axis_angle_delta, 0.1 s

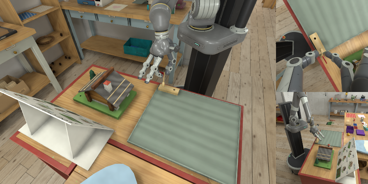R 405 121 123, 4 25 -97, 100 4 5, 19, tips 0 -22 176, 30 125 157, 0 20 178, -30 125 157. Camera 817 610 633, -32 -62 -71, -86 51 -5

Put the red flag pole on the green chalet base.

position: 0.0 0.0 0.0; rotation: 0.04 -0.96 0.27 0.1; gripper: 1.3; thumb: 0.0 0.4 0.0; index: 0.0 0.0 0.0; middle: 0.0 -0.4 0.0; ring: 0.0 0.0 0.0
